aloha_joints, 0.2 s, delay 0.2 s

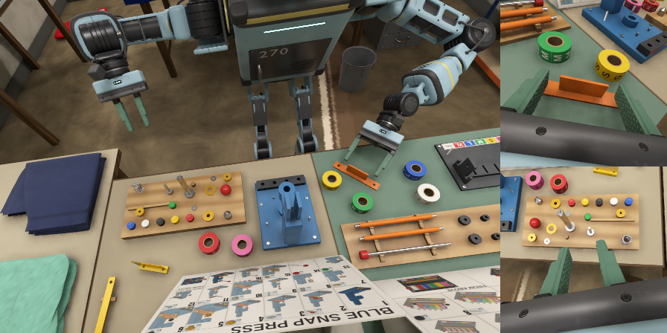R joints 146 109 -91 133 -88 77 13, 384 -447 240, 61 14 -78, 23 -97 0, 32. L joints 70 64 -72 127 -163 23 47, 487 150 42, 64 -65 -42, -71 -70 0, 84. Torso joints 396. Base. Camera 876 -165 734, -54 -2 -84, 11 99 -9
[1.230, 1.118, -1.261, 2.215, -2.843, 0.395, 0.815, 0.76, 2.545, 1.894, -1.596, 2.326, -1.531, 1.346, 0.231, 0.29, 0.396, 0.000, 0.000, 0.000]

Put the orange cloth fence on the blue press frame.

[1.162, 1.054, -1.214, 2.159, -2.852, 0.396, 0.769, 0.76, 2.546, 1.894, -1.594, 2.326, -1.529, 1.348, 0.231, 0.29, 0.396, 0.000, 0.000, 0.000]
